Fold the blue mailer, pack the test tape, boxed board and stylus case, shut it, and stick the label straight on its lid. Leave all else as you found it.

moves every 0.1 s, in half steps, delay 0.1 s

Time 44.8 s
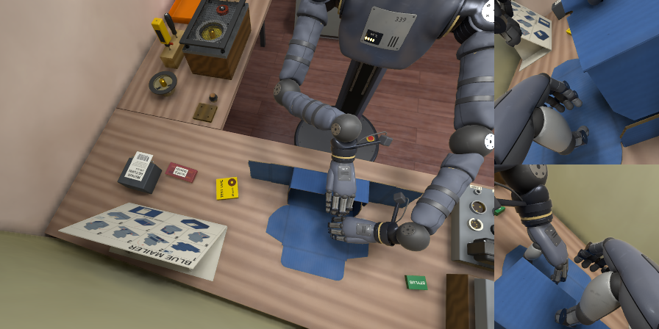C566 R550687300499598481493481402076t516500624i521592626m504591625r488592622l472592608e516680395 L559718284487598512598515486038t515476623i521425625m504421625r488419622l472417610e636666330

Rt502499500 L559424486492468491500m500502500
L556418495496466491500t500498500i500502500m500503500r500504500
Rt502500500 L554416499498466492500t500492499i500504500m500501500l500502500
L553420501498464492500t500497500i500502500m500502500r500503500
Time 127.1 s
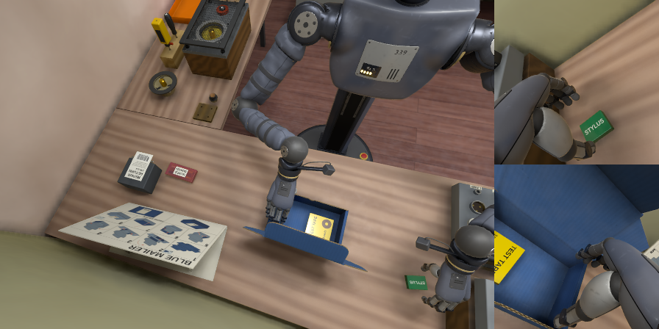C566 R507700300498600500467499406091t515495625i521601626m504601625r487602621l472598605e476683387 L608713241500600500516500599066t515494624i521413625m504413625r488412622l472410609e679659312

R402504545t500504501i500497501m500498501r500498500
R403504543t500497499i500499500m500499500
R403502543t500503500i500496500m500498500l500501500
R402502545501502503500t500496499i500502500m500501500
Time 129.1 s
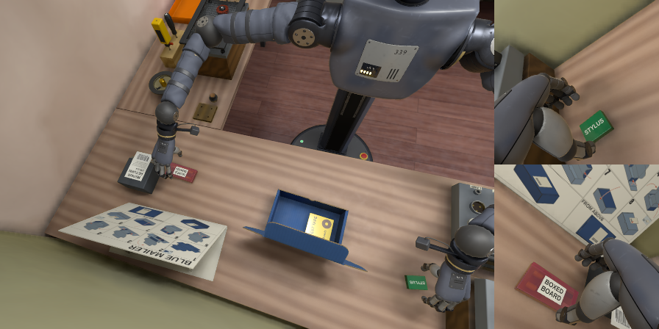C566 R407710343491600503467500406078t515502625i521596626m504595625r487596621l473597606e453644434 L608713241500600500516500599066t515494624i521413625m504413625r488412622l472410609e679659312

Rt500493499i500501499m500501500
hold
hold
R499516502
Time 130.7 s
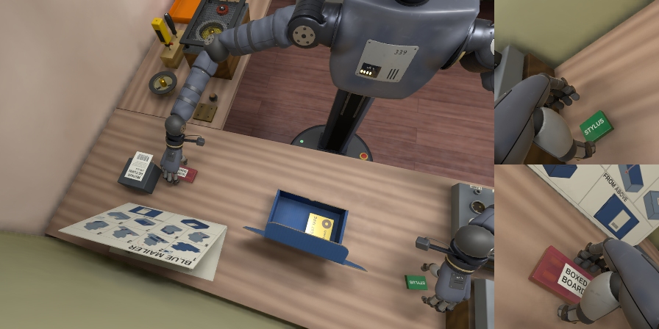C566 R407728344491599504465500406067t515507625i521589626m504590625r488590621l473592608e456657431 L608713241500600500516500599066t515494624i521413625m504413625r488412622l472410609e679659312

Rt500501500i500498500m500497500l500499500
Rt500503500i500499500m500499500
Rt500508500i500496500m500496500
Rt500501500i500499500m500499500
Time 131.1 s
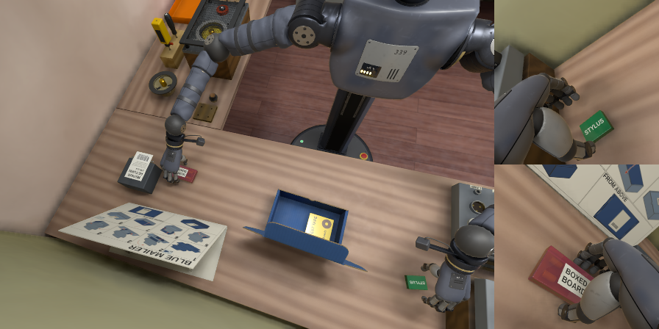C566 R407728344491599504465500406064t515509625i521587626m504588625r488587621l474586610e456657431 L608713241500600500516500599066t515494624i521413625m504413625r488412622l472410609e679659312

Rt500505500i500497500m500497500r500497500l499501499
Rt500499500i501500500m500499500l499501499
Rt500505500i500497500m500498500r500495500l499499499
Rt500499500m500497500l499504499
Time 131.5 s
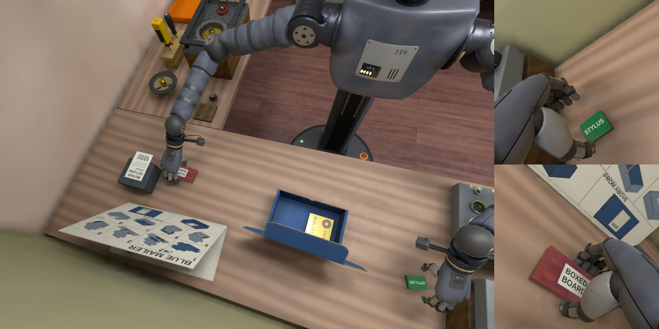C566 R407728344491599504465500406056t515513625i521585626m504585625r488584621l474583611e456657431 L608713241500600500516500599066t515494624i521413625m504413625r488412622l472410609e679659312

Rt500503500i500498500m500499500l499501498
Rt500508499i500496500m500498500r500496500l499499498
Rt501514498i500493500m500497500
Rr500498500
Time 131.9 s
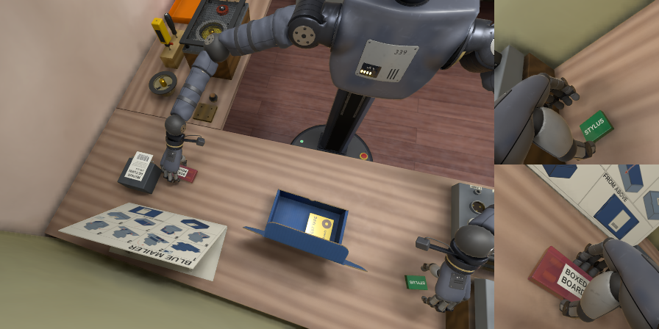C566 R407728344491599504465500406053t515515625i521583626m504583625r488582621l473582609e456657431 L608713241500600500516500599066t515494624i521413625m504413625r488412622l472410609e679659312

Rt500514498i500491499m500495499r500498500l500498500
Rl500497500
Rm500495499
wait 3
R500494500
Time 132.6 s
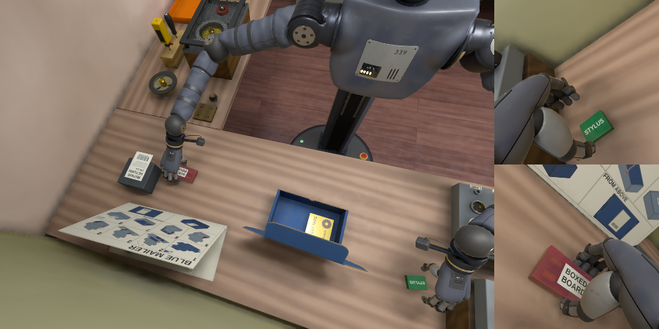C566 R407728344491599504465500406051t516516625i521582625m504582625r487582621l473578609e456657431 L608713241500600500516500599066t515494624i521413625m504413625r488412622l472410609e679659312

R500484500
R500464500
R500442500
R502428501
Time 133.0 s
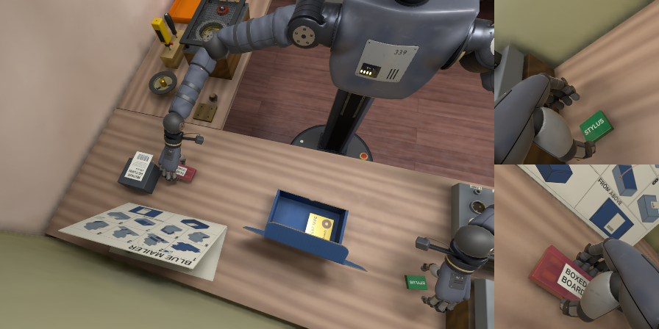C566 R407722344490599503465500406051t515516625i521582625m504582625r487582621l473578609e456655432 L608713241500600500516500599066t515494624i521413625m504413625r488412622l472410609e679659312

R502422501
R500432500
R500450500
R500472500
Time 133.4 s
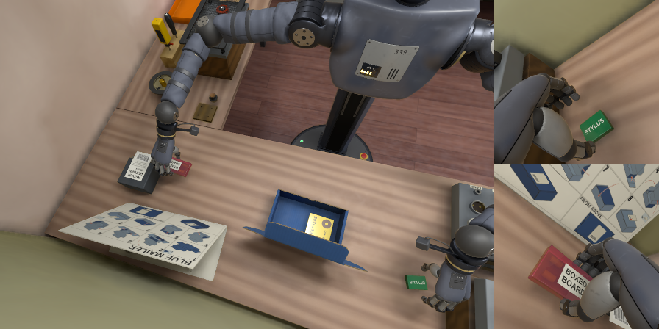C566 R407707344490599503465500406051t515516625i521582625m504582625r487582621l473578609e453643435 L608713241500600500516500599066t515494624i521413625m504413625r488412622l472410609e679659312

R500488500
hold
hold
R515500495500494500500
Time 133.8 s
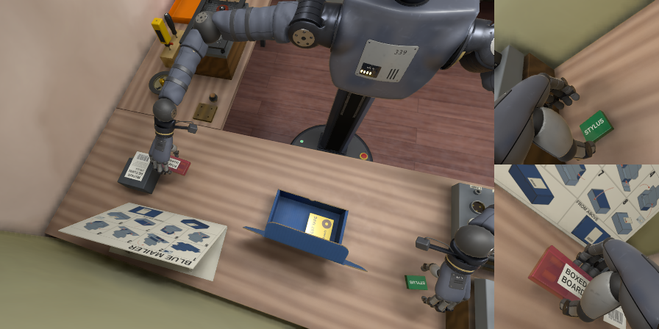C566 R407705344491599503465500406051t515516625i521582625m504582625r487582621l473578609e452640435 L608713241500600500516500599066t515494624i521413625m504413625r488412622l472410609e679659312

R534498485500486500500
R557496473500476500500
R577494464500470500500
R586494460500466500500
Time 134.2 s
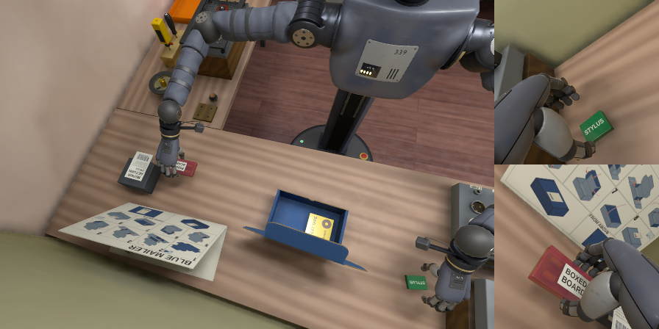C566 R418705339490599502480500402051t515516625i521582625m504582625r487582621l473578609e452640435 L608713241500600500516500599066t515494624i521413625m504413625r488412622l472410609e679659312

R589492459500462500500t499514498r501497500
R589494459500462500500
R589494459500464500500
R589494459498464499500
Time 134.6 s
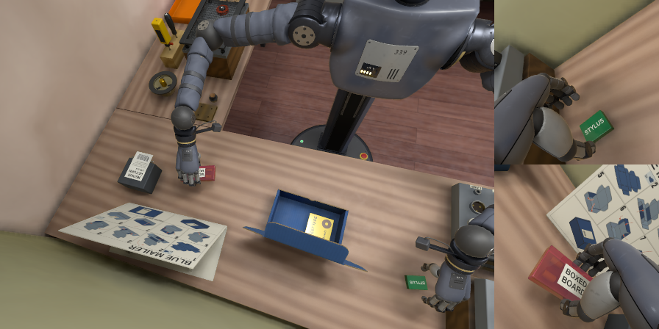C566 R435703331489599500504500400051t515516625i521582625m504582625r488582621l473578609e453645433 L608713241500600500516500599066t515494624i521413625m504413625r488412622l472410609e679659312

R589494459498462499500
R589494459500462500500
R587494458500464500500
R587494458501464498500
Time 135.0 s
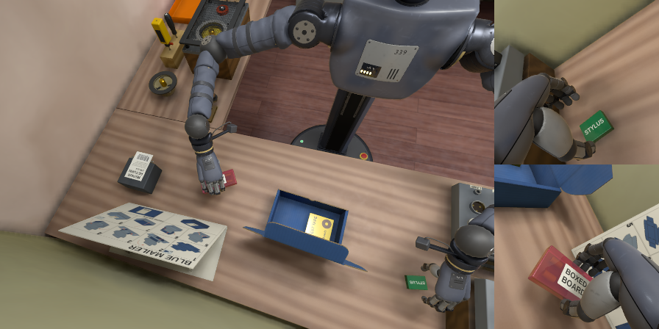C566 R454702322489599497532500405051t515516625i521582625m504582625r488582621l473578609e454654426 L608713241500600500516500599066t515494624i521413625m504413625r488412622l472410609e679659312

R589494459501462498500
R589494459498462499500
R589494459498464499500
R588494461500464500500
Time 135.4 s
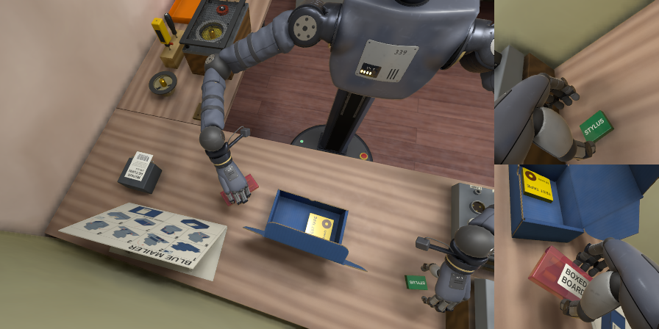C566 R474701314491599494557500418051t515516625i521582625m504582625r488582621l473578609e456663414 L608713241500600500516500599066t515494624i521413625m504413625r488412622l472410609e679659312

R586494460500464500500
R587494458500464500500
R587494458501464498500
R589494459499464497500
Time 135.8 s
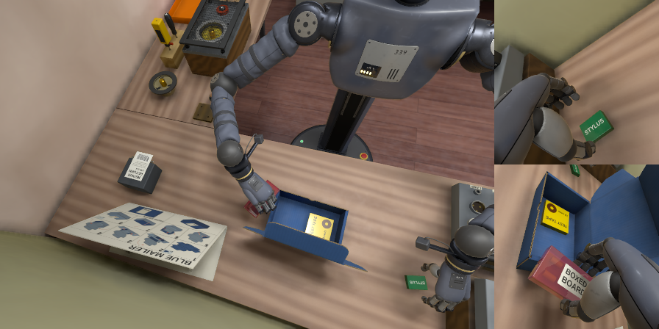C566 R495700304493599492579501439051t515516625i521582625m504582625r488582621l473578609e463670395 L608713241500600500516500599066t515494624i521413625m504413625r488412622l472410609e679659312

R589496459498464499500
R587498458500464500500
R579506460500466500500
R552532475500478500500
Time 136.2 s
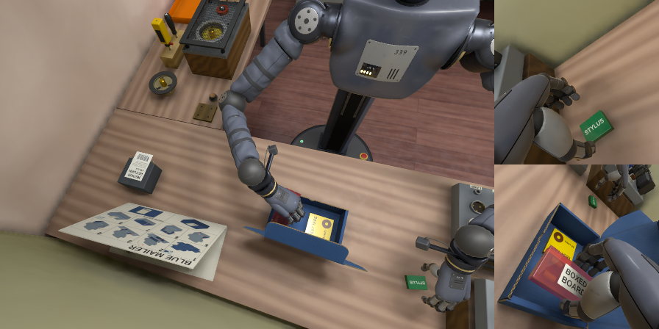C566 R512700296496599491591500459051t515516625i521582625m504582625r488582621l473578609e469673382 L608713241500600500516500599066t515494624i521413625m504413625r488412622l472410609e679659312

R521560487498490499500
R503574495
R497576498
R498568496500500500500
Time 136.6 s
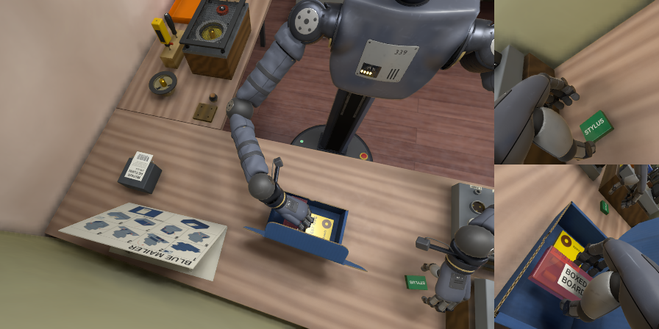C566 R516712293497599490594500466051t515516625i521582625m504582625r488582621l473578609e474676377 L608713241500600500516500599066t515494624i521413625m504413625r488412622l472410609e679659312

R499556497
R499542497
R500530500
R499522502
